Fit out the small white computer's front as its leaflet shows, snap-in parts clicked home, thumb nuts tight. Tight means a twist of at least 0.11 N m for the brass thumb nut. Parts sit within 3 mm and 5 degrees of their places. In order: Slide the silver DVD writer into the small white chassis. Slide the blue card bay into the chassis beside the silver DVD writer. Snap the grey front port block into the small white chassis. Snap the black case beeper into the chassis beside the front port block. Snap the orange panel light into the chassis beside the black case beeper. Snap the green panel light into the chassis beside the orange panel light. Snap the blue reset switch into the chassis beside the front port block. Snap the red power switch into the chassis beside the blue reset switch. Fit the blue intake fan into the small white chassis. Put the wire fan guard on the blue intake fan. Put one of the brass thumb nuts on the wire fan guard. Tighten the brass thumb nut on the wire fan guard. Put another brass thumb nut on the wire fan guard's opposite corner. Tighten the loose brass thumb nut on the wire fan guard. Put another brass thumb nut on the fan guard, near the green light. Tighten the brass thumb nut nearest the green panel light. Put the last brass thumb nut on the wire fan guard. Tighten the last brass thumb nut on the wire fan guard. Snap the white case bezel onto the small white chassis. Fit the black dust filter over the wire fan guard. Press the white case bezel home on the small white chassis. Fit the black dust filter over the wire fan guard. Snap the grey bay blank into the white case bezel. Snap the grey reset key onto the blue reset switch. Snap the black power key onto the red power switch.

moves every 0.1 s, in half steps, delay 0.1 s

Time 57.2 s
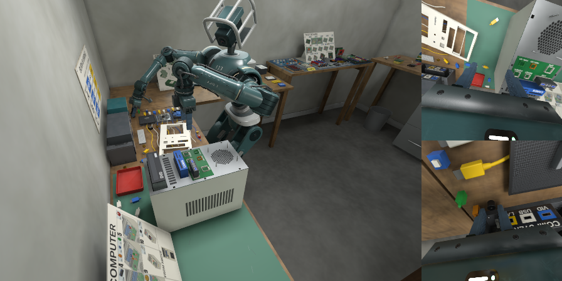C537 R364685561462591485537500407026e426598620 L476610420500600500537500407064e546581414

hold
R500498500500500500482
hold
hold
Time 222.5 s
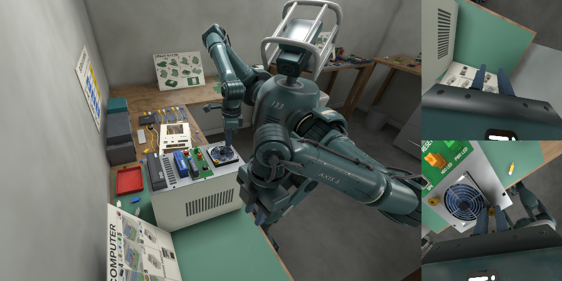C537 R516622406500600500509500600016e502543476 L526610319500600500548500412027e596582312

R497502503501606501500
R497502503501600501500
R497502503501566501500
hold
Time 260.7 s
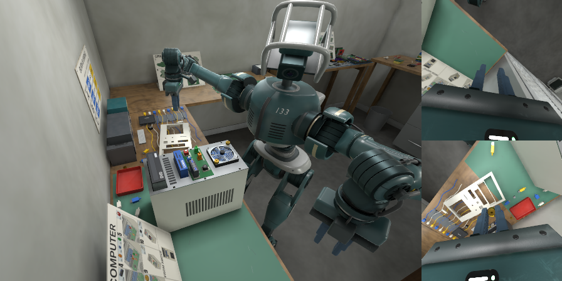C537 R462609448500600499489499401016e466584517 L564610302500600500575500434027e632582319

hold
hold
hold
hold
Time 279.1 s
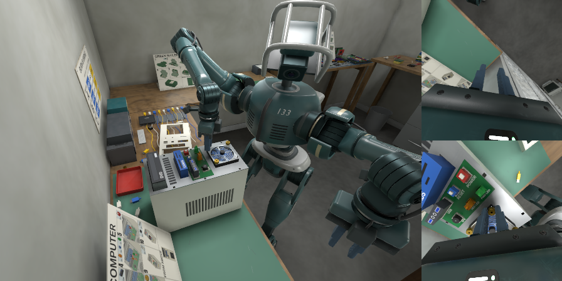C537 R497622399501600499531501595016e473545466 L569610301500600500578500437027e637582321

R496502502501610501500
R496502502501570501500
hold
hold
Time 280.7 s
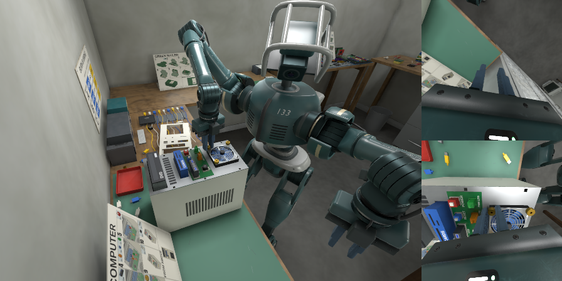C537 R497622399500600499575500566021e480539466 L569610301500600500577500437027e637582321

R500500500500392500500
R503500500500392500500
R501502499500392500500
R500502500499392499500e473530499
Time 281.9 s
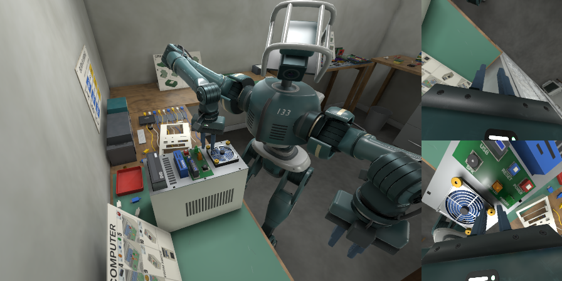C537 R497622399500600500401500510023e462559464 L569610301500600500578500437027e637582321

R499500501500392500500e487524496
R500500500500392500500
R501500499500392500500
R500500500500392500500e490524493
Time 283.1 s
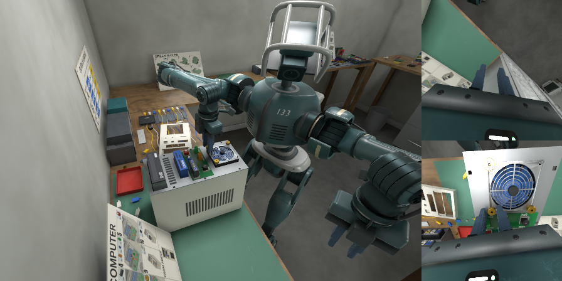C537 R497622399500600500561500420023e455575460 L569610301500600500577500437027e637582321

R500500500500406500488e494518495
R500500500500480500500
R500500500500562500500
R500500500500608500500e506476508
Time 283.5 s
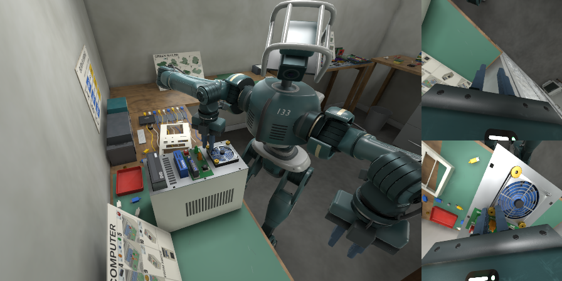C537 R497622399500600500585500448016e454578459 L569610301500600500577500437027e637582321

R500500500500618500500
R500500500500616500494
R500500500500616500500e509474508
R500500500501616499500
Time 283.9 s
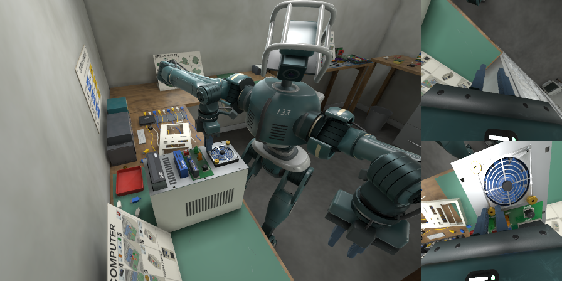C537 R497622399500600500520500402016e456574461 L569610301500600500577500437027e637582321

R500500500500618500500
R500500500500618500500e510472510
R500500500500616500500
R500500500500616500500
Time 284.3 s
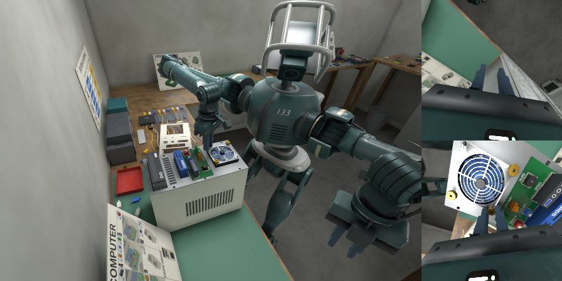C537 R497622399500600500440500420016e458568462 L569610301500600500578500437027e637582321

R500500500500616500500e514470508
R500500500500616500500
R500500500500616500500
R499500501500616500500e517470505
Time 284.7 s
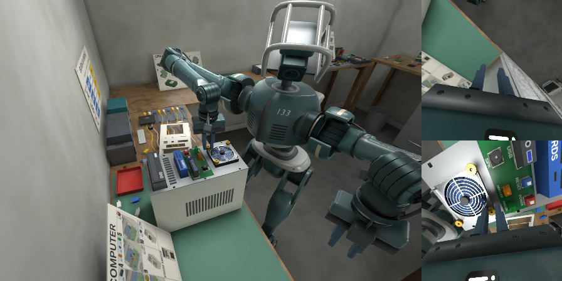C537 R497622399501600499400501490016e460562464 L569610301500600500578500437027e637582321

R497500500500618500500
R497500500500618500500
R497500500501616501500e524466503
R497500500503616500500
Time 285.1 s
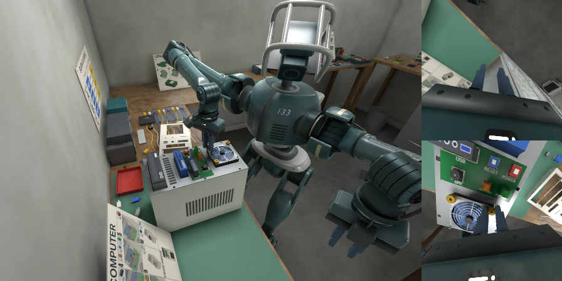C537 R497622399501600499426501567016e464556465 L569610301500600500578500437027e637582321

R497500500500618500500
R497500500500618500500e530464506
R499500501501616501500
R499500501501616501500
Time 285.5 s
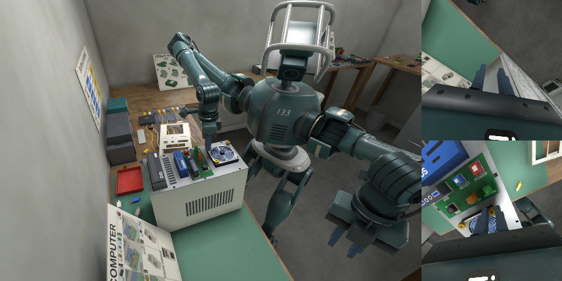C537 R497622399501600499500501600015e469549466 L569610301500600500577500437027e637582321

R499500501501616501500
R499500501500616500500
R499500501500610500504e544462497
R497500500500570500500
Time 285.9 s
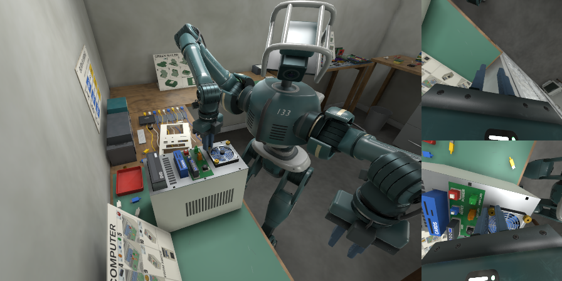C537 R497622399501600499574500568015e476542467 L569610301500600500578500437027e637582321

R497500500501528501500
hold
hold
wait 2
R497500500500452500510
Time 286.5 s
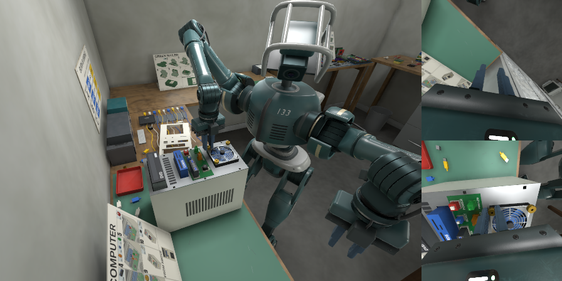C537 R497622399500600499587500550015e481538466 L569610301500600500578500437027e637582321

R497500500500406500508
R497500500500384500500
R501500499500384500500
R503500500500384500500
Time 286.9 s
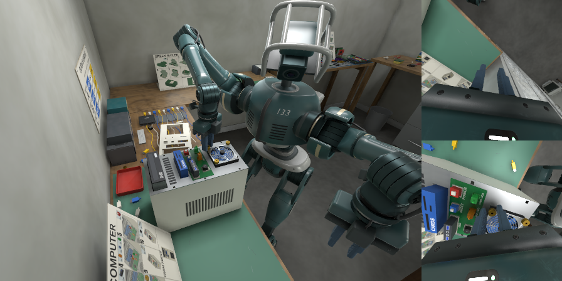C537 R497622399501600499550500586023e474544467 L569610301500600500577500437027e637582321

R500500500500384500500e470534497
R500500500500384500500
R501500499500384500500
R501500499500384500500
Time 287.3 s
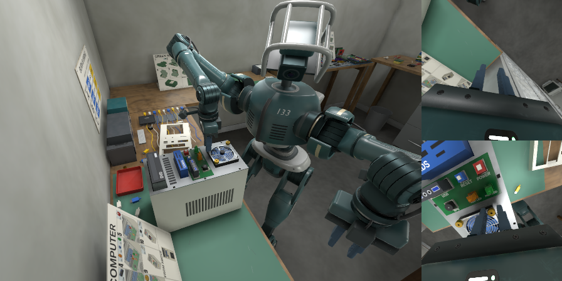C537 R497622399500600500470501595023e468551466 L569610301500600500577500437027e637582321

R500500500499384499500e479530496
R500500500499384499500
R501500501500384500500
R500502500500384500500e484530493
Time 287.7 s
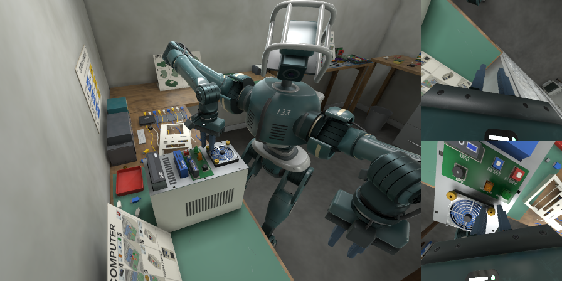C537 R497622399501600499409501542023e463558465 L569610301500600500577500437027e637582321

R500500500500384500500
R500500500500384500500
R500500500500384500500e487526493
R501500499499384499500
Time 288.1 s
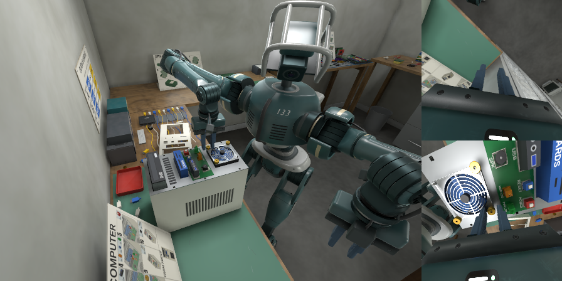C537 R497622399500600500408500462023e459564463 L569610301500600500577500437027e637582321

R501500499499384499500
R500500500500384500500e490524493
R500500500499386501500
R500500500500384500500
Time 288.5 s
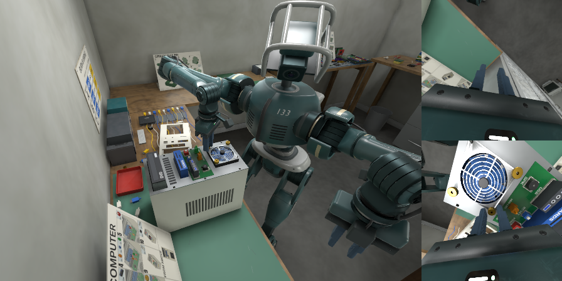C537 R497622399501600500466500406023e457570462 L569610301500600500578500437027e637582321

R500502500500384500500e491526492
R500500500500384500500
R500500500500384500500
R500500500500384500500e496518493
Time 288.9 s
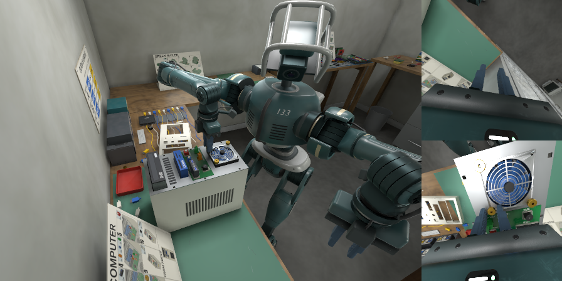C537 R497622399500600500546499411023e455575460 L569610301500600500577500437027e637582321

R500500500499384501500
R500500500499384501500
R500500500500398500485
R500500500500474500500
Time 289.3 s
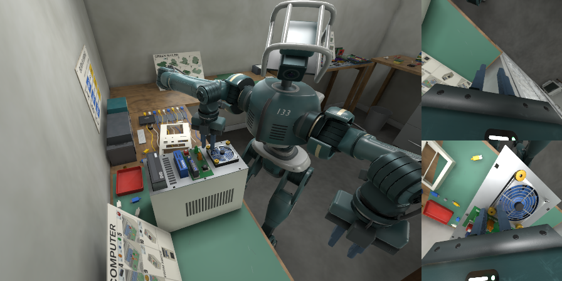C537 R497622399500600499597500474023e454580459 L569610301500600500577500437027e637582321

R500500500500556500500e504484504
R500500500500600500500
R500500500500610500500
R500500500501610499500e506478505
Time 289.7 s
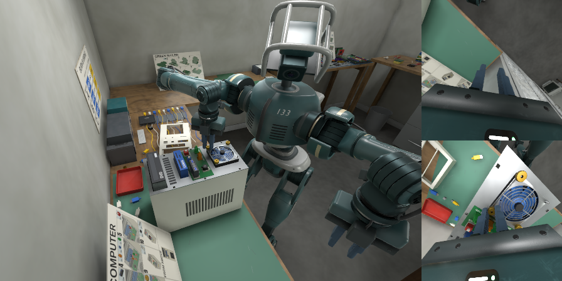C537 R497622399500600499591499458015e454579459 L569610301500600500578500437027e637582321

R500500500501610499500
R500500500501610499500e507474507
R500500500500610500500
R500500500500610500500
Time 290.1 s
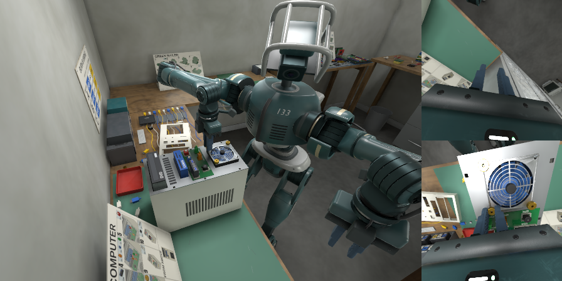C537 R497622399500600500534499406015e455574461 L569610301500600500577500437027e637582321

R500500500500608500500e510476507
R500500500500608500500
R500500500500610500500
R500500500501610499500e510472510
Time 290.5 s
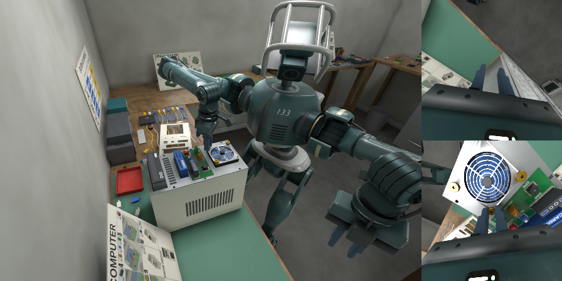C537 R497622399500600499458500409015e457569462 L569610301500600500578500437027e637582321

R500500500501610499500
R500500500500610500500
R500500500501610501500
R500502500501610501500e517468505
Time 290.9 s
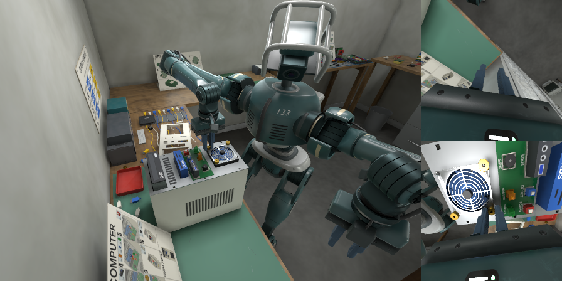C537 R497622399501600499406501465015e459564464 L569610301500600500577500437027e637582321

R499502499500610500500
R497502500500608500500
R497502500500610500500
R497502500500610500500e520470505
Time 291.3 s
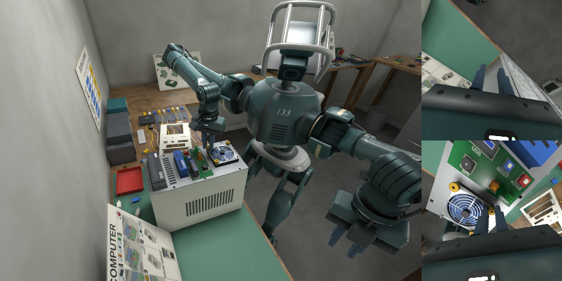C537 R497622399501600499409501542015e463558465 L569610301500600500578500437027e637582321

R497502500500610500500
R497502500501610501500
R497502500501610501500e527466503
R497502500501610501500
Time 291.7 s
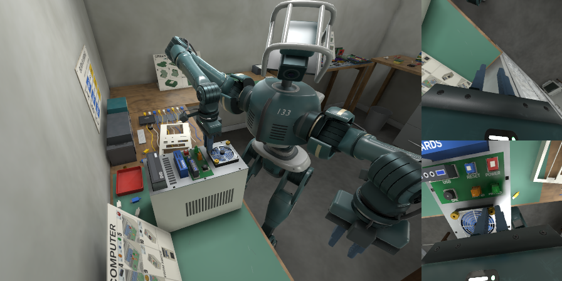C537 R497622399501600499465501594015e467552466 L569610301500600500578500437027e637582321

R496502502500602500500
R496502502500566500500
hold
R496502502501506501500
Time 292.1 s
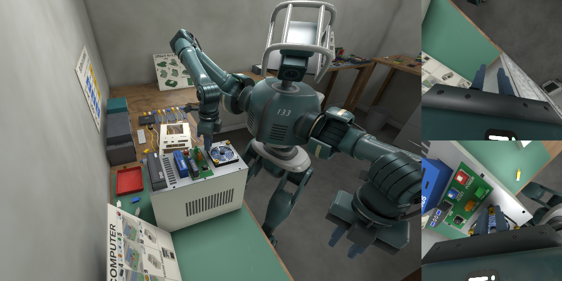C537 R497622399501600499530501595015e472546467 L569610301500600500578500437027e637582321

hold
hold
R500500500500500500500
hold
hold
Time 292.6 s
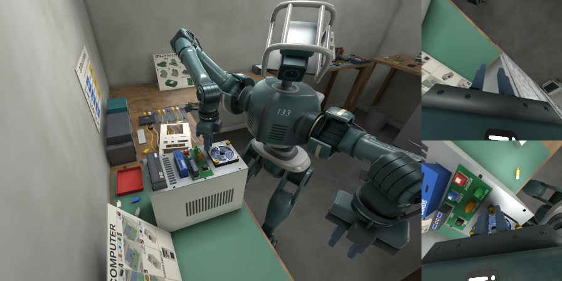C537 R497622399501600499533501594015e472546466 L569610301500600500577500437027e637582321

hold
R499500501500500500510
hold
R500500500
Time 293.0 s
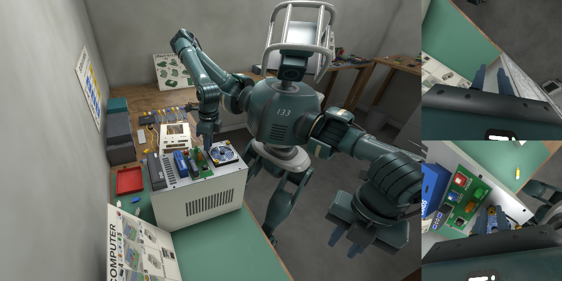C537 R497622399501600499533501594023e472546466 L569610301500600500577500437027e637582321

hold
hold
hold
R499474501
R492448503501496501508
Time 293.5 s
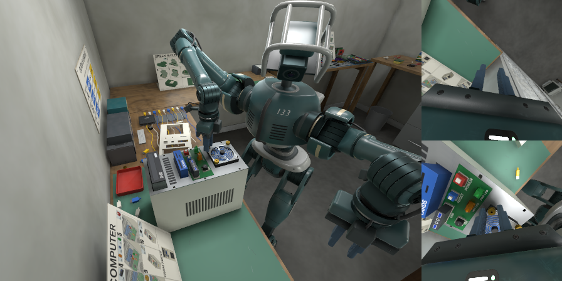C537 R497622399501600499533501594025e472546466 L569610301500600500577500437027e637582321

R473444508500484500500
R451460517500470497500
R423480527500454494500
R405494532500442494500
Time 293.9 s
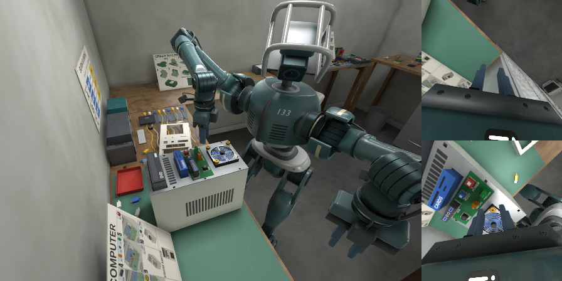C537 R492612401501600499522501597033e471547472 L569610301500600500578500437027e637582321

R401510533501440496500
R403520533503442497500e471546534
R406534533504440498500
R405544532506436497500
